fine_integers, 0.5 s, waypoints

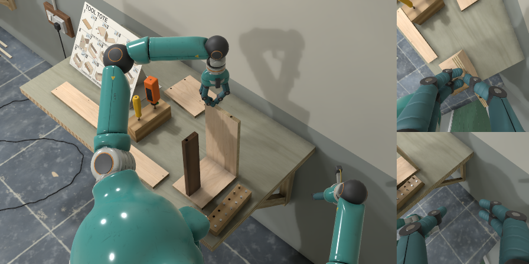R 586 -94 214, 22 49 -85, 91 -42 -1, 60, tips 0 -39 146, 12 38 147, -12 38 147. L 431 344 344, -2 5 -100, 94 -33 -4, 0, tips 0 9 145, 12 -8 146, -12 -5 146. Base. Camera -202 -713 1605, 31 58 -76, 86 -50 -3
58585,-9390,21437,-23251,-14831,-6659,5995,0,-3900,14598,1152,3809,14669,-1151,3802,14671,43080,34382,34378,-25193,-17884,-173,0,0,864,14524,1151,-834,14635,-1152,-535,14579,0,0,0

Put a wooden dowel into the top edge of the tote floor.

58559,-9382,21511,-23231,-14767,-6643,6017,0,-3930,14600,1151,3757,14634,-1152,3790,14696,43073,34390,34138,-25194,-17889,-161,0,0,486,14361,1152,-354,14469,-1151,-610,14655,-25,6,-7
